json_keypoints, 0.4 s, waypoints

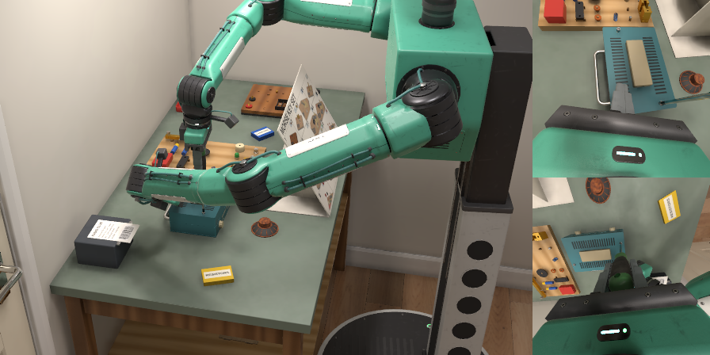R 606 62 222, 0 0 -100, 3 100 0, 33. L 676 24 81, -26 -66 -70, -93 37 0, 0. Base. Camera 278 1639 1245, 8 -83 -55, -100 -10 0
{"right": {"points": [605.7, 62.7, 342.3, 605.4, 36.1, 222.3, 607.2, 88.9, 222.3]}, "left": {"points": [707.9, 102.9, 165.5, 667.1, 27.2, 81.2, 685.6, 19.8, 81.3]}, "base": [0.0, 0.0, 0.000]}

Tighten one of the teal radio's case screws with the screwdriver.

{"right": {"points": [606.4, 60.6, 338.3, 588.3, 48.5, 218.3, 624.7, 71.2, 218.2]}, "left": {"points": [706.9, 101.5, 156.5, 666.2, 26.9, 71.2, 685.0, 19.4, 71.2]}}
